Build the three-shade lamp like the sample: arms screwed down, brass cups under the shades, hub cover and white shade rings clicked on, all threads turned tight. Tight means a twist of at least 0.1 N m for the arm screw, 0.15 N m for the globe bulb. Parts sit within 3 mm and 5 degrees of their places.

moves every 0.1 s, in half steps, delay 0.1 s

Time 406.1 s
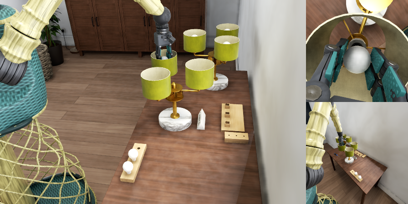C533 R505658598500600501403500476042e435519544

R498502502498616500500
R498500500500606498500
R498500500500582498500
R498500500500554500507e480506532
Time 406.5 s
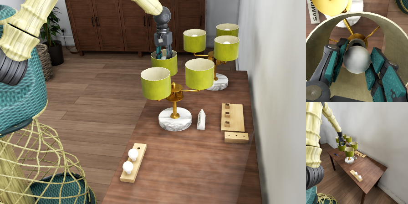C533 R505658598500600501416499554043e424519559

R498500500500526500506
hold
hold
hold
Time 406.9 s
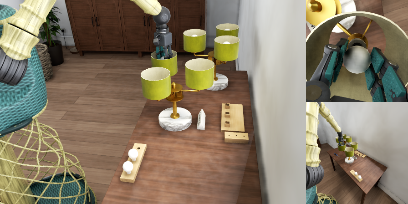C533 R505658598500600501431500573042e422520563

hold
R498500502500500500510
R498500502500500500509
hold
hold
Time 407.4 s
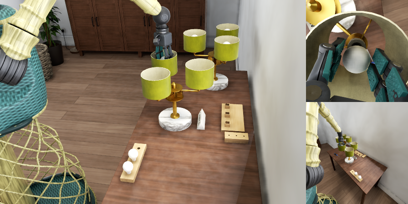C533 R504658598500600501431500573051e422520564

R500494498
R500480498
R500458498
R498434498
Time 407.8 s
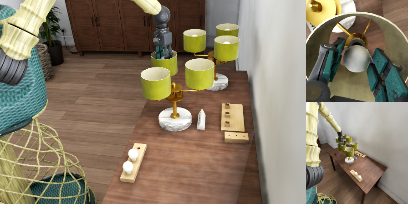C533 R504656598500600501432500573051e421519563

R494424490500492502500e472462472
R488434472498476502500e482458452
R484454452500460500505
R476476434500446500500
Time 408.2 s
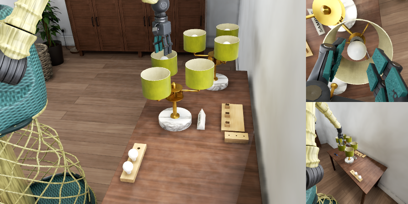C533 R503642595500600500426500567051e415512557

R470490424500436502500
R468496422500432502500
R470498420500432500500e512468398
R468498418500432500500e510472394
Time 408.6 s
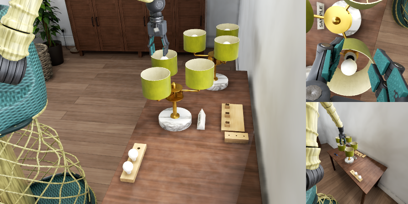C533 R497639579500600501404500528056e416503538

R466498418498432502500e508476394
R466498420498432502500e508482394
R468500422500432500500e506486394
R468500420500432500500e502490392
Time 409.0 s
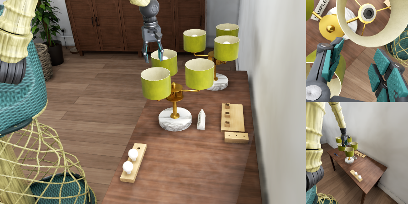C533 R491638562500600501403500477056e418497515

R468500418498432502500e500496390
R468500418498432502500e498500386
R468502420500432500500e494504386
R468502418500432500500e490508384
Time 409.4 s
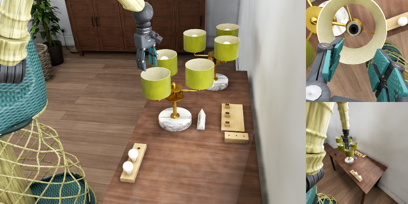C533 R484639544500600501427500431056e418496490

R466502418498432500500e490514382
R468506422498434502500e488520386
R470520426498438502500e494526400
R474540436500446500500e506532420
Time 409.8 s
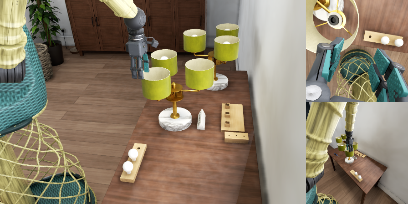C533 R477639526500600501470501405056e415499464

R478558446500452500500e520534444
R480578452498458500500e534536468
R480592456498462500500e544538482
R482596458500464500500e550538490
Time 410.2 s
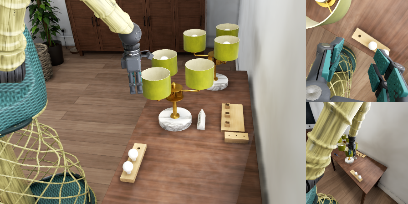C533 R472652513500600501508501400056e419506450

R482596456500464500500e552540496
R482594456500462500500e554540502
R480594458500462500500e554542508
R480594458500464500500e556542516
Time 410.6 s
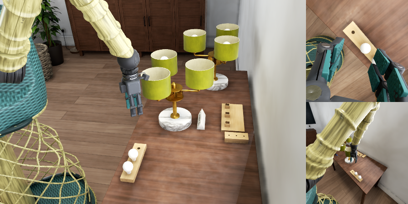C533 R469673503499600501535501406056e430516448

R482594458500464498500e558544522
R482590458500466498500e560546530
R484580464500470500500e554542532
R488558474498478500500e540532526
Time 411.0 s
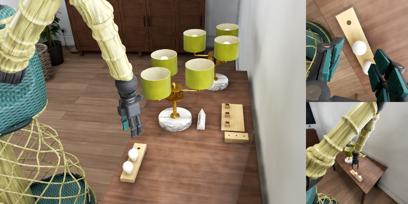C533 R465694494500600501559501419056e443526452

R492532484498486498500e524520516
R496512492e510508508
R498502498500498500500e502502502
hold
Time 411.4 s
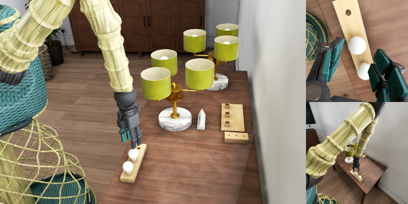C533 R463703490500600500568500427056e449531456

hold
hold
R498512502
R498528502
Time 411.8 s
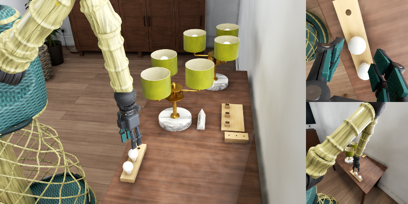C533 R463703490500600500569500427056e449531456

R500548500
R500560500
R500560500
R500550500
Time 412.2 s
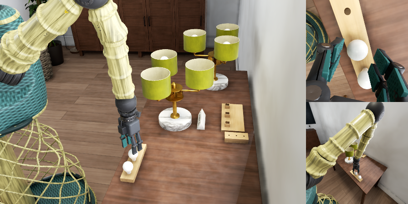C533 R463713490500600500568500427056e456540455

R500534500
R500520502
R498508502
R498502500
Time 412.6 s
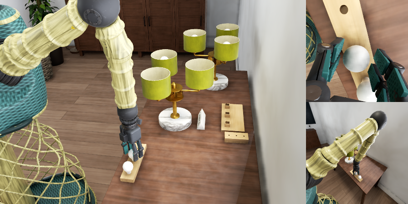C533 R463721490500600500568500427056e459550450

hold
hold
R500498502498500500484
hold
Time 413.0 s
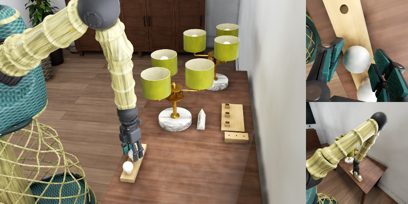C533 R463721490500600500568500427056e459551449

hold
hold
hold
R500494500500500500497
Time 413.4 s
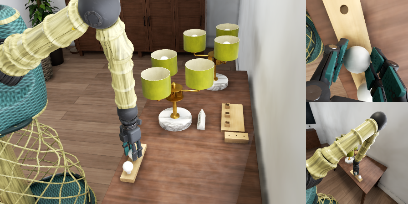C533 R463721490500600499568500427042e460551450

R500488500
R498476500
R498466500
R500458502
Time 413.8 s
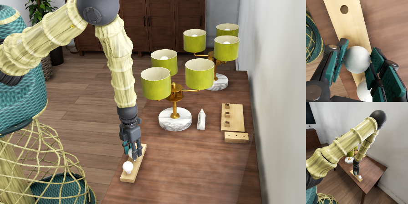C533 R463719490500600500568500427042e459547451

R500456502
R498464502
R500476500
hold
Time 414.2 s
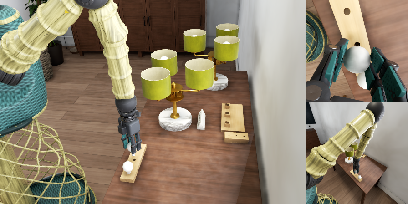C533 R463710490500600500568500427042e454537457

R500498500
hold
R500498502
hold
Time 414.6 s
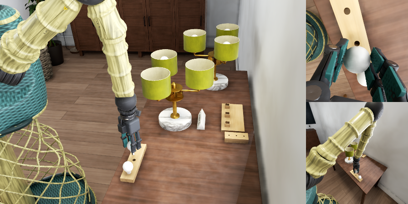C533 R463709490500600500568500427042e454536458

hold
R506486506500494498500
R514468512500486498500e484468520
R522446520500478500500e466460492
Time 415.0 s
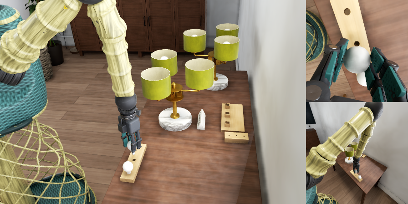C533 R464708490500600500570500428042e453535459

R528430526500470500500e452466450
R532418528500464500500e444474424
R538410530500460500500e442480420
R540406534500456500500e444488424
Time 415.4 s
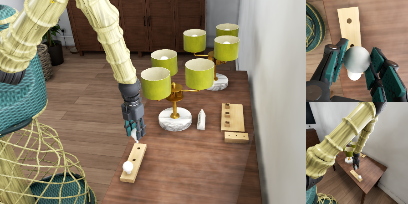C533 R470693495501600500583499445042e444527451

R540406536500456500500e452494434
R542404536500456500500e460498446
R542404534500458500500e468500456
R542406534500458500500e474504464
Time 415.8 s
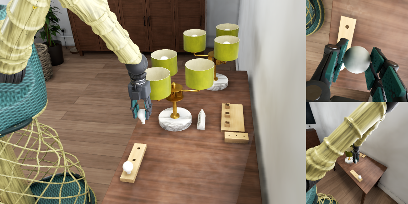C533 R478673503500600500597500474042e433525437

R542406536500456500500e482506470
R544406536500456500500e492520466
R544408536500456498500e500520474
R548414538500452498500e508514492
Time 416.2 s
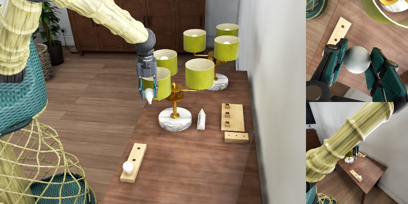C533 R487652510500600500600500506042e429527429

R554418544498446500500e518510508
R556430548498442500500
R558444548500440500500
R560464548500438500500
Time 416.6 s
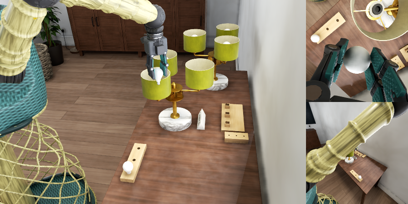C533 R498634519500600500590500544042e432529430

R564480552500434498500
R566492556500432498500
R568498558500430498500e556532546
R568500556500430498500
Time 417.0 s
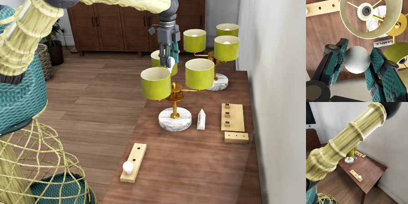C533 R511628530500600500559500581042e442533439

R568502554500430500500
R566502556500430500500
R564504558500430498500
R566506556502430498500
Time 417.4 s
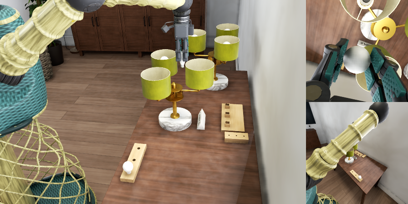C533 R526628541499600500510501599042e453539451

R566506554502432498500e546540556
R562510550500436498500e542540554
R556514548500442498500
R540514536500456498500
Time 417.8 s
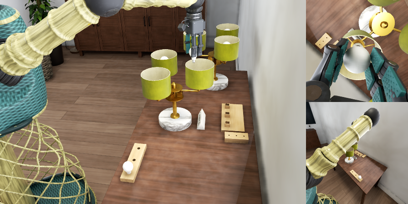C533 R540629553500600500461500592042e463547464

R522512520500474498500
R508506506
R502502502
R500500502500500498500
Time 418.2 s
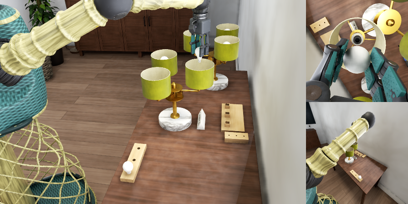C533 R546632558500600500441500581042e467551470

hold
hold
hold
hold
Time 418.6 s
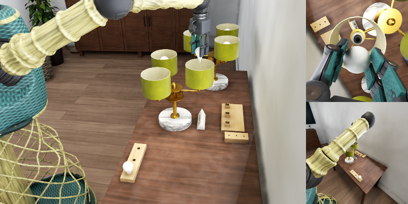C533 R546632558501600500441500581042e467551471

R498498500
hold
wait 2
R498510500
R498522502
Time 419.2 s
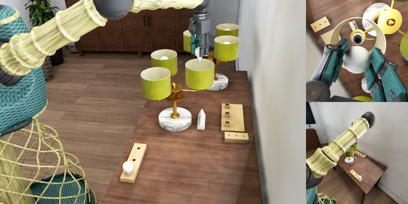C533 R546632558501600500441500581042e467551470

R498540504500498502500
R498554504
R500564504
R498562502e512528500
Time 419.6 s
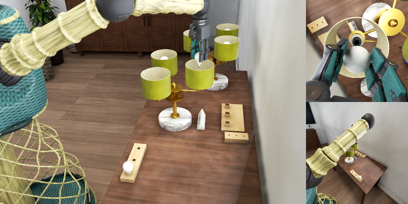C533 R545640558500600500441500580042e468554471

R498552502
R498540500
R498528500
R498520502
